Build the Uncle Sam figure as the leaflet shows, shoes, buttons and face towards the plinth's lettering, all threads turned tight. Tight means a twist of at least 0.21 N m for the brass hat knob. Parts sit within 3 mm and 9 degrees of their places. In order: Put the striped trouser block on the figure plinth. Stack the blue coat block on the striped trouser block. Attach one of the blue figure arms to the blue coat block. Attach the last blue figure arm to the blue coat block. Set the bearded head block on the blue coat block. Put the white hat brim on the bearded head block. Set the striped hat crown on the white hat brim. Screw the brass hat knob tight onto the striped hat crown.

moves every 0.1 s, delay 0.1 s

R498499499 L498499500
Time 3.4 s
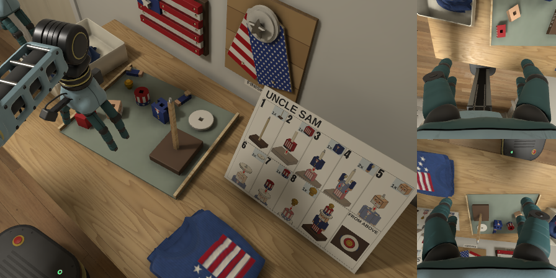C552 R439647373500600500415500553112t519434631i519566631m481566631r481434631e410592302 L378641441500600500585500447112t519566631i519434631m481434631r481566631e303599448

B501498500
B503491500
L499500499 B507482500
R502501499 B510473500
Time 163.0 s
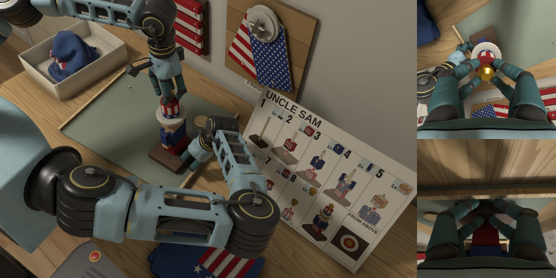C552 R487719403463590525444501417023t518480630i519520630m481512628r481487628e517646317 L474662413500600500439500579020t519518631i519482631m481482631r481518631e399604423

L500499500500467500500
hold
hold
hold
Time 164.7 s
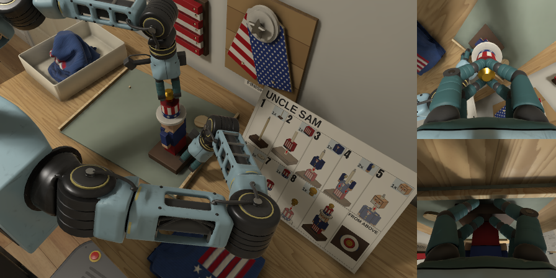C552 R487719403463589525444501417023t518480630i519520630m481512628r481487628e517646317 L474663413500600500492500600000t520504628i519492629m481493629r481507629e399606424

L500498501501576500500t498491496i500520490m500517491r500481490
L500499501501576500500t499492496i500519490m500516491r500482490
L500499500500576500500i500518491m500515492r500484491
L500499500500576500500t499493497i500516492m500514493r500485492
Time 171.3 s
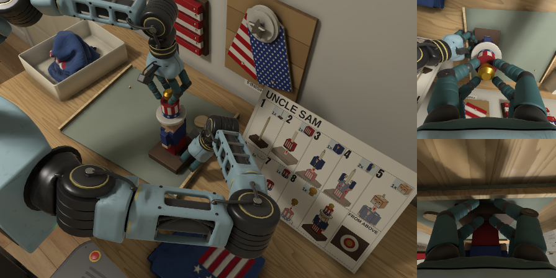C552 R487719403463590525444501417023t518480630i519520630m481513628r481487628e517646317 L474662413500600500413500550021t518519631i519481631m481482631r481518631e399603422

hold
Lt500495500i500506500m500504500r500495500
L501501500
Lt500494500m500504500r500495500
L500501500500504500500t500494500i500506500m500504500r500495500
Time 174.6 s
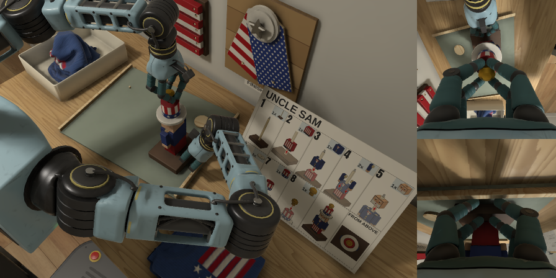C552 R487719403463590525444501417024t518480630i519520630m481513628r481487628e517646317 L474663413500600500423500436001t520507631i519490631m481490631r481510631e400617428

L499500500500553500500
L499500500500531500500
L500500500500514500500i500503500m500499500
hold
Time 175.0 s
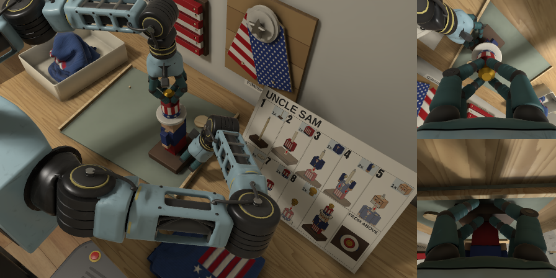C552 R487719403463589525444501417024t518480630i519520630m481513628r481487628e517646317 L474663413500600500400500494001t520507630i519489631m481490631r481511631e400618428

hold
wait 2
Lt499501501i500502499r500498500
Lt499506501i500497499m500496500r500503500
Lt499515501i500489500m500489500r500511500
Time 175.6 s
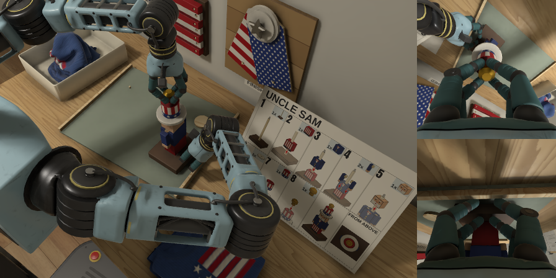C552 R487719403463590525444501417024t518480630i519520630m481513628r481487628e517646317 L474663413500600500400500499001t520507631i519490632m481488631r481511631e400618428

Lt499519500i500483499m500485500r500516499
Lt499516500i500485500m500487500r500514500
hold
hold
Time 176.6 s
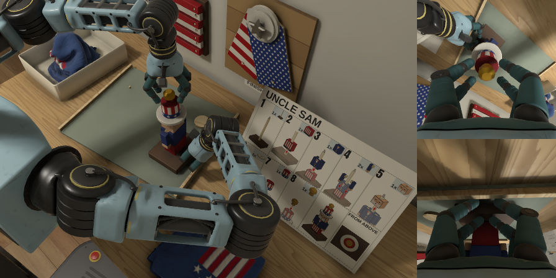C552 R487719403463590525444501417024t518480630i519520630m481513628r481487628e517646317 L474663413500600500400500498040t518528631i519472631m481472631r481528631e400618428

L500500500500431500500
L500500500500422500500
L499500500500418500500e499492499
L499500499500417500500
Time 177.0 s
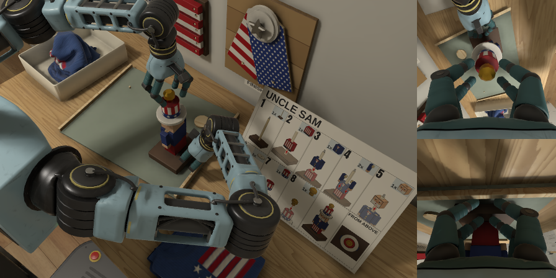C552 R487719403463590525444501417024t518480630i519520630m481513628r481487628e517646317 L474663413500600500426500433040t518528631i519472631m481472631r481528631e400617428

L500500500500417500500
L500499500500417500500
L500500500500417500500
L500500499500417500500
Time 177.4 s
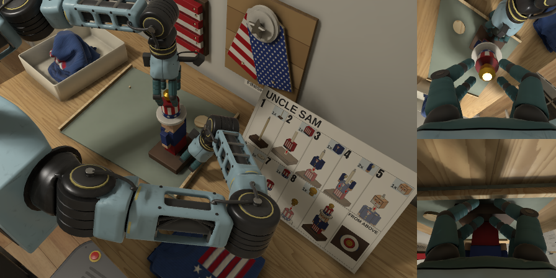C552 R487719403463590525444501417024t518480630i519520630m481513628r481487628e517646317 L474663413500600500495500400040t518528631i519472631m481472631r481528631e400615427

L500500499500417500500
L500500500500417500500
L500500500500417500500
L500500500501416500500
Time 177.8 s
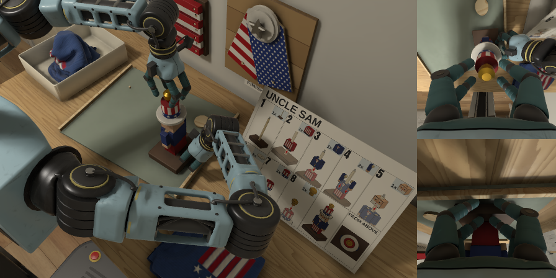C552 R487719403463590525444501417024t518480630i519520630m481513628r481487628e517646317 L474663413500600500582500442040t518528631i519472631m481472631r481528631e400613427

L500500500501416500500
L500500499501421500500
L502500496500441500500
L504500491500465500500
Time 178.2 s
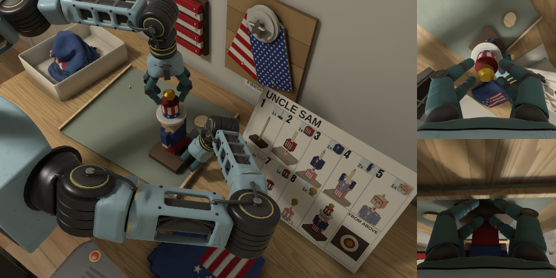C552 R487719403463590525444501417024t518480630i519520630m481513628r481487628e517646317 L474663413500600500597500526040t518528631i519472631m481472631r481528631e399611426

L506500488500483500500
L506500487
hold
hold
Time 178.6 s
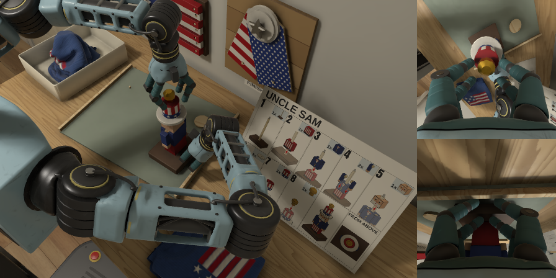C552 R487719403463590525444501417024t518480630i519520630m481513628r481487628e517646317 L476663410500600500588500547040t518528631i519472631m481472631r481528631e401611424

L501500498
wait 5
L501501500
hold
hold
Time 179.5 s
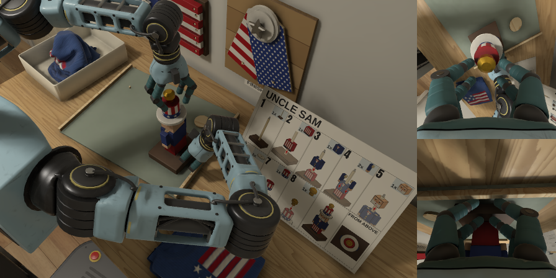C552 R487719403463590525444501417024t518480630i519520630m481513628r481487628e517646317 L477663409500600500588500547040t518528631i519472631m481472631r481528631e402611423

hold
Lt500493500i500506500m500506500r500494500
Lt500487500i500512500m500512500r500488500
L500500500500501500500t500488500i500512500m500512500r500488500
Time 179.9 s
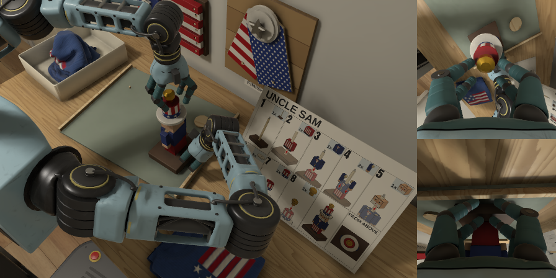C552 R487719403463590525444501417024t518480630i519520630m481513628r481487628e517646317 L477663409500600500588500547034t518525631i519474631m481475631r481526631e402611423

Lt500497498i500506498m500506498r500494498
Lt500488494i500522491m500518492r500482492
Lt500478488i500536480m500529482r500470482
Lt500474487i500541475m500532479r500468479
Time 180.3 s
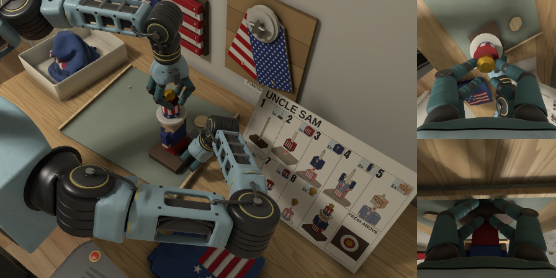C552 R487719403463590525444501417024t518480630i519520630m481513628r481487628e517646317 L477663409500600500589500546024t518519630i519479631m481490628r481511628e402611423

Lt500473487i500543474m500525484r500475484
Lt501472486i500543473
L500499500500502500500
L499499499500508500500
L498499499500515500500
L496499499500520499500
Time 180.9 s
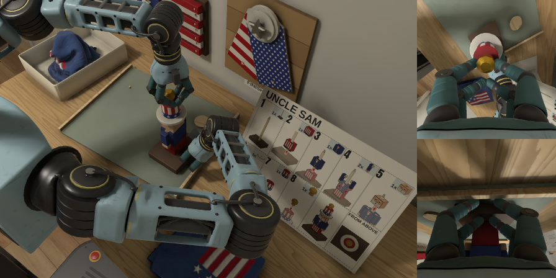C552 R487719403463590525444501417024t518480630i519520630m481513628r481487628e517646317 L477663409499600500590501544023t519518630i519479631m481495626r481505626e402611423

L496499499500523499500
L496499499500525500500
L496499500501525500500
L495499500501525500500
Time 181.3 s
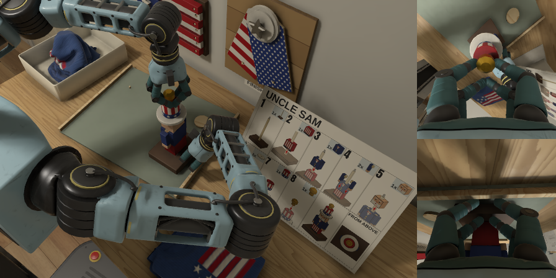C552 R487719403463590525444501417024t518480630i519520630m481513628r481487628e517646317 L476663408500600500597500522023t520518630i519479631m481495626r481505626e401612424

L495499500501525500500t499473487m500524483r500476483
L495499500500525500500
L496499501500525500500
L496499501500525500500
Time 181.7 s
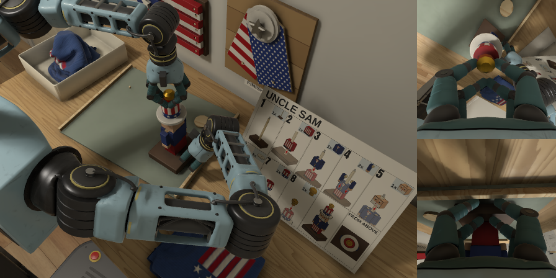C552 R487719403463589525444501417024t518480630i519520630m481513628r481487628e517646317 L474663408500600500600500496023t519518630i519479631m481495626r481505626e400612425

L496499501500525500500
L496499502500525500500
L496499502500525500500
L496499502500525500500
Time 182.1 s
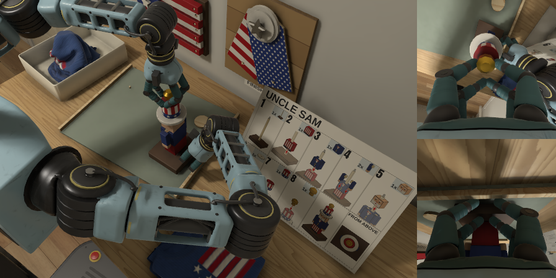C552 R487719403463589526444501417024t518480630i519520630m481513628r481487628e517646317 L473663409500600500595500469023t519518630i519479631m481495626r481505626e399613427

L496499502500525500500
L496499503500525499500
L496499503500525499500
L496499503500525499500
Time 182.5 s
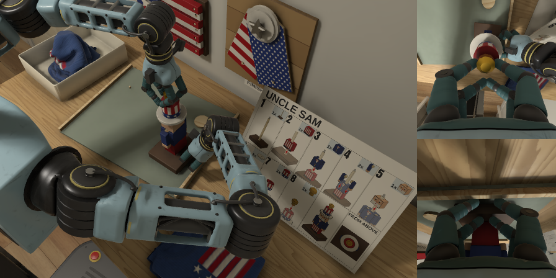C552 R487719403463589526444501417024t518480630i519520630m481513628r481487628e517646317 L472663409499600500584500445023t519518630i519480631m481495626r481505626e399613428

L497499503500525500500
L497499504500525500500i501543473
L497499504500524500500i501543473
L498499503500518500500i501543473
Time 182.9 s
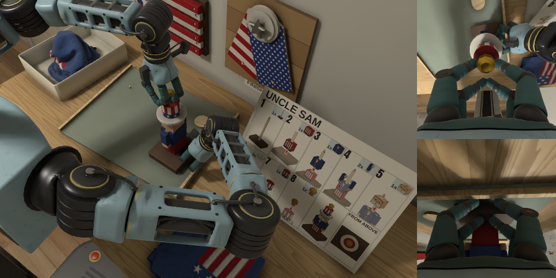C552 R487719403463589526444501417024t518480630i519520630m481513628r481487628e517646317 L471663410500600500566500425023t519519630i519480631m481495626r481505626e398614429

Li501542473
Li501542473
Li502542473
Li502542473
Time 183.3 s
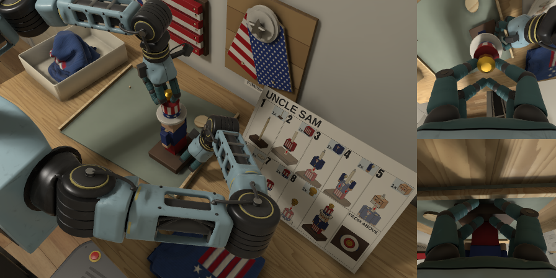C552 R487719403463589526444501417024t518480630i519520630m481513628r481487628e517646317 L470663411500600500554500416023t519519630i519480631m481495626r481505626e397614430

Li502542473
Li502542473
Li502542472
Lt499479491i502534482m500519488r500481488
Lt500492498i501513496m500507497r500493497
Lt500501500i500499500m500499500r500501500
Lt500503500i500497500m500497500r500503500
Lt500504500i500495500m500495500r500505500
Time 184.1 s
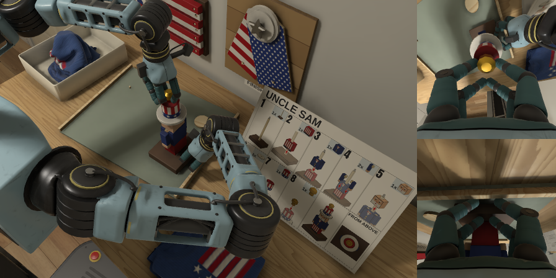C552 R487719403463589525444501417024t518480630i519520630m481513628r481487628e517646317 L471663411500600500554500416026t519521631i519478631m481494627r481507627e397614430

Lt499511500i500489500m500483503r500517503
Lt499511500i500492500m500481504r500518504
Lt499505501i500495500m500483504r500517504
Li500499500m500489502
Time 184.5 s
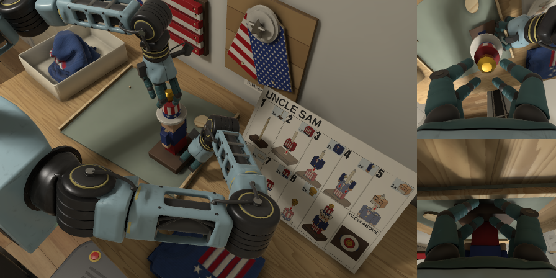C552 R487719403463590525444501417024t518480630i519520630m481513628r481487628e517646317 L470663411500600500553500416045t519531631i519470631m481479629r481521630e397614430

Lt500498500r500506501
hold
Lr500502500
Lm500499500
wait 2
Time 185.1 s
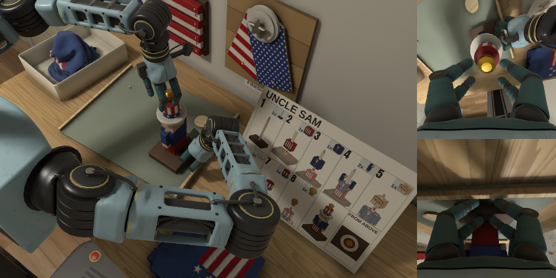C552 R487719403463590525444501417024t518480630i519520630m481513628r481487628e517646317 L470663411500600500553500416044t518530631i519470631m481471631r481530631e397614430

hold
L500499500
R501502498 L500495500
R502497497 L499489500
R504485496 L495481500
R506471494 L487475500
R508453489 L472475500
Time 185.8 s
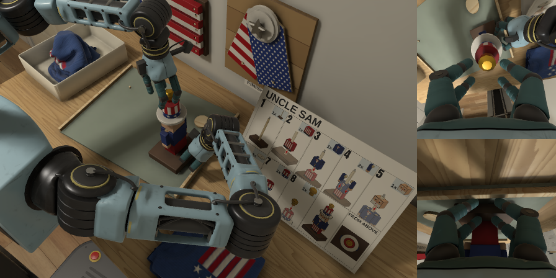C552 R488718403463590525444500417026t518479631i519521630m481519630r481482630e517645317 L470660411500600500553500416044t518530631i519470631m481471631r481530631e397613430

R507441486t500499500i500502501m500503501r500497501 L457479501
R506434481t500499500 L441487503e453489530
R505430479 L431493504500500500500e447492531
R504428476499499501500r500499500 L429497504
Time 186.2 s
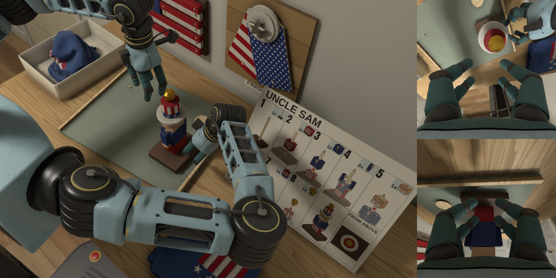C552 R491702399464590525444501417029t519478631i519522631m481522631r481478631e518639310 L460654411500600500553500415044t518530631i519470631m481471631r481530631e388609436

R504427475 L433499503
R504427474 L446500502
R504428474 L459501502
R503428474 L475501501
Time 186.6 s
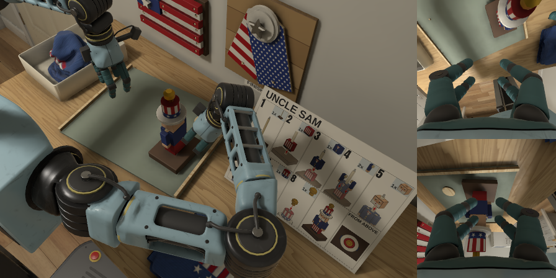C552 R492680392464590525444500417030t519477631i519523631m481523631r481477631e516633302 L440653413501600501553500415044t518530631i519470631m481471631r481530631e371608444

R503428474
R503431475
R503437477
R502449482499499501500
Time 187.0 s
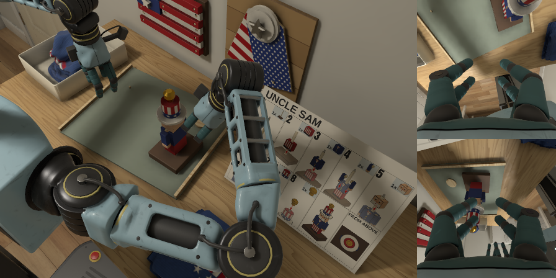C552 R494658384464590525444500417030t519477631i519523631m481523631r481477631e514629297 L434653413500600500553500415044t518530631i519470631m481471631r481530631e366609446

R500463486
R499477492
hold
hold
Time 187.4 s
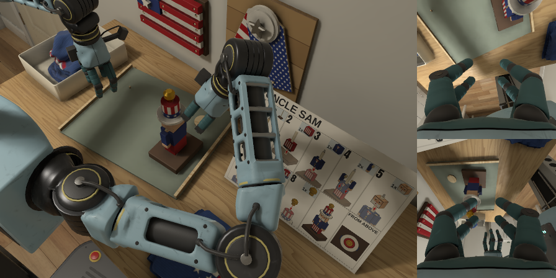C552 R495644379463590524444499417030t519477631i519523631m481523631r481477631e514628297 L434653413500600500553500415044t518530631i519470631m481471631r481530631e366609446

R499498499
hold
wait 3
L497499499
hold
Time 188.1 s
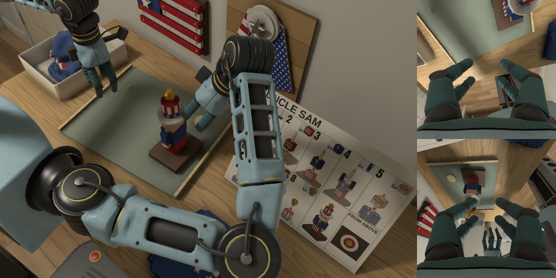C552 R495643379463590523445499417030t519477631i519523631m481523631r481477631e515627297 L434653413500600500553500415044t518530631i519470631m481471631r481530631e366609446

hold
hold
L498500500
hold
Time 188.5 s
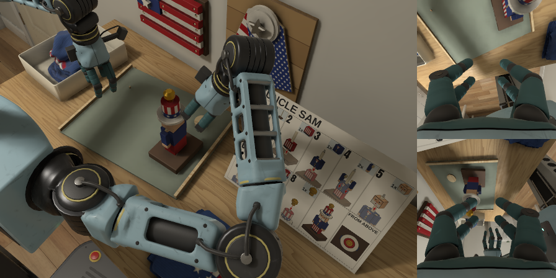C552 R495643379463590523445499417030t519477631i519523631m481523631r481477631e515627297 L434653413500600500553500415044t518530631i519470631m481471631r481530631e366608446

hold
hold
hold
hold
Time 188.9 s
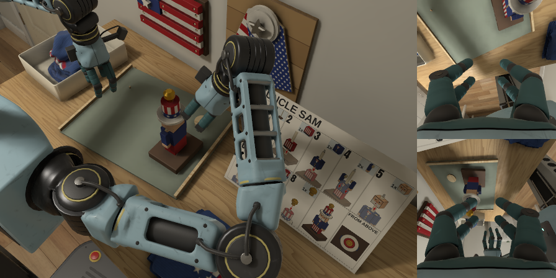C552 R495643379463590523445499417030t519477631i519523631m481523631r481477631e515627297 L434653413500600500553500415044t518530631i519470631m481471631r481530631e366609446

hold
hold
hold
hold
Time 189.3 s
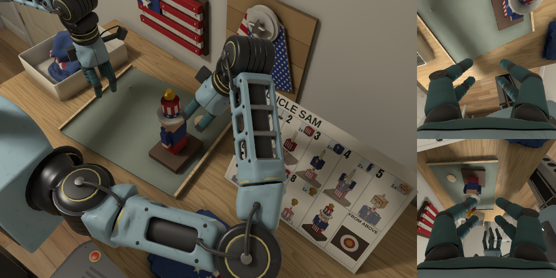C552 R495643379463590523445499417030t519477631i519523631m481523631r481477631e515627297 L434653413500600500553500415044t518530631i519470631m481471631r481530631e366609446

done
